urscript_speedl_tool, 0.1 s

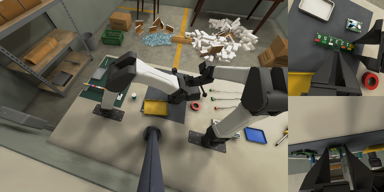R 266 612 386, -69 71 15, -21 0 -98, 39. L 187 548 368, 15 83 54, 99 -8 -14, 11. Camera 1448, 0 87 49, 100 0 0

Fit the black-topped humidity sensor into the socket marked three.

speedl(in_tool([0.000, 0.000, 0.000, 0.00, 0.00, 0.00]), a=5) # right
rq_move(157) # right
speedl(in_tool([-0.004, 0.026, 0.030, 0.02, 0.09, 0.30]), a=5) # left
rq_move(252) # left
